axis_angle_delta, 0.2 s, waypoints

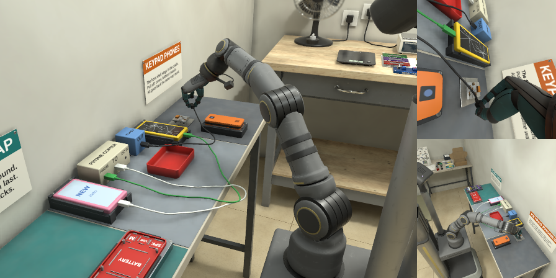R 515 -307 908, 20 -30 -93, 83 56 0, 3, tips 13 26 104, 14 46 105, 6 37 55. Base. Camera 68 742 1377, 31 -83 -46, -94 -35 0

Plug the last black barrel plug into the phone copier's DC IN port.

position: 0.0 6.0 3.7; rotation: 0.05 0.04 1.00 11.8; gripper: 0.0; thumb: 0.1 1.1 -0.3; index: 0.2 -1.2 -0.4; middle: 0.0 0.1 -0.2
base: 0.0 0.0 0.0
